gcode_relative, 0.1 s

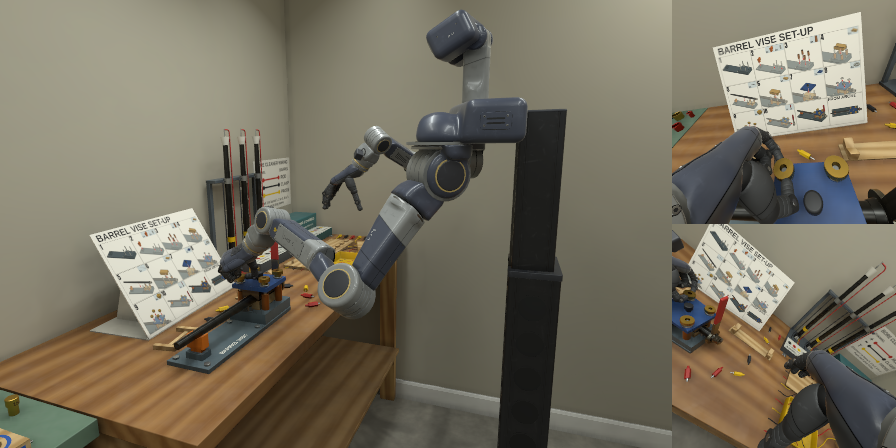R 442 -184 275, 0 0 -100, 100 0 0, 96, tips 15 -12 123, 21 106 124, 4 106 125, -13 107 122, -28 104 102. L 618 146 114, 14 -38 -91, -94 -34 0, 14, tips 17 -27 106, 17 -67 109, 6 -45 63, -10 -43 56, -22 -42 51. Base. Camera -58 1121 501, 36 -91 -20, -93 -37 -2

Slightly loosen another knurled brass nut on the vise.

T2 G91 G1 X0.0 Y0.0 Z0.0 A0.0 B0.0 C0.0 S0.0
T2 M100 (thumb) 0.1 3.8 2.8
T2 M100 (index) -1.4 -3.6 4.2
